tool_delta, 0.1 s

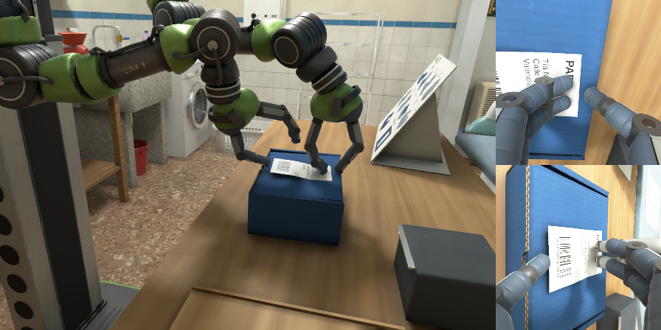R 63 220 652, 72 65 24, 68 -73 -4, 56, tips 0 -37 145, 12 35 147, -12 35 146. L 165 248 635, 3 100 -3, 98 -4 -21, 12, tips 0 15 146, 12 -14 147, -12 -14 147. Base. Camera 1206, 1 37 93, 100 -3 0

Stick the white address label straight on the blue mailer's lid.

R506498487502500501513t500494500i500507500m500507500 L501498507500500500502t500500500i500497502m500499501 B500500500
